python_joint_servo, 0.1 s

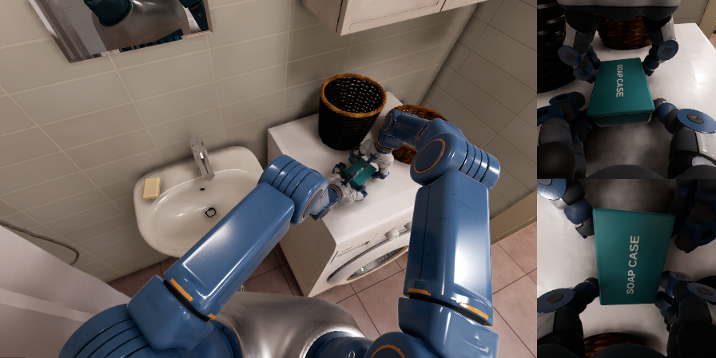R joints 16 73 -1 49 -14 49 -55, 635 -286 44, 10 10 -99, 67 72 14, 63, tips 0 -40 115, 14 46 118, -16 46 117. L joints -34 97 -17 72 -11 -45 90, 580 -235 25, 68 -63 -39, -70 -71 -8, 69, tips 0 39 116, 15 -58 117, -10 -48 118. Torso joints 304. Camera 52 6 777, 57 4 -82, 8 -100 0
right.servo_j([0.275, 1.279, -0.020, 0.862, -0.252, 0.850, -0.964])
right.gripper.move(0.063)
right.move_thumb(0.000, -0.040, 0.115)
right.move_index(0.014, 0.046, 0.118)
right.move_middle(-0.016, 0.046, 0.117)
left.servo_j([-0.593, 1.688, -0.291, 1.254, -0.199, -0.782, 1.572])
left.gripper.move(0.069)
left.move_thumb(0.000, 0.039, 0.116)
left.move_index(0.015, -0.058, 0.117)
left.move_middle(-0.010, -0.048, 0.118)
torso.move(0.304)

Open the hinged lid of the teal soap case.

right.servo_j([0.377, 1.215, 0.091, 0.989, -0.199, 0.715, -1.082])
right.gripper.move(0.049)
right.move_thumb(0.000, -0.018, 0.108)
right.move_index(0.015, 0.025, 0.113)
right.move_middle(-0.015, 0.026, 0.113)
left.servo_j([-0.572, 1.694, -0.273, 1.235, -0.244, -0.769, 1.610])
left.gripper.move(0.054)
left.move_thumb(0.000, 0.027, 0.113)
left.move_index(0.015, -0.057, 0.117)
left.move_middle(-0.015, -0.029, 0.117)
